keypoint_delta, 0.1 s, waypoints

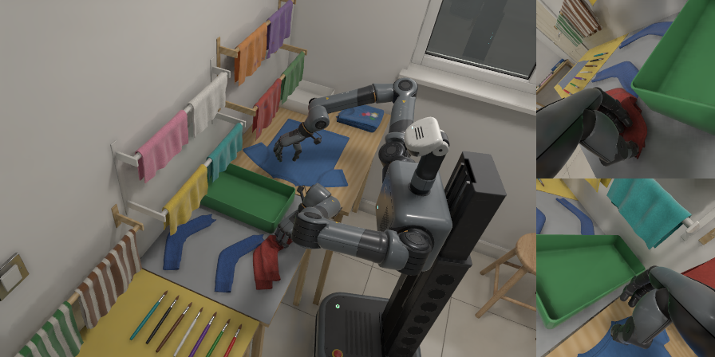R 158 1184 1387, 1 100 0, -100 1 3, 40, tips 17 18 123, 26 75 125, 6 75 124, -15 76 121. L 156 1327 1083, -2 100 -1, 81 3 58, 25, tips 17 -24 124, 25 -66 124, 6 -66 124, -14 -65 121. Base. Camera 1346, 5 68 73, 100 -7 0

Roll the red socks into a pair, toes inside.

R499499499505501502496501500t500500500i500500500m500500500r500500500 L500503500514501510488501492t500500498i501492500m500492500r500497500 B500500500
